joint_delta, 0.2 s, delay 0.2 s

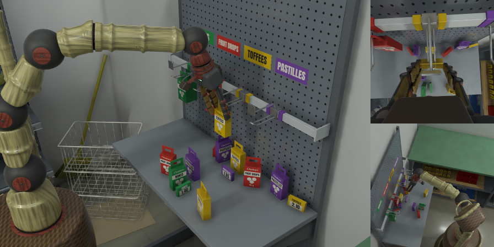R joints -11 0 28 69 9 64 -27, 661 160 295, 28 20 -94, 58 -82 0, 57. Torso joints 16. Base. Camera 604 -994 924, -4 86 -51, 100 3 -4

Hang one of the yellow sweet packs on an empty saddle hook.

R483563480443494511520498 B500500500
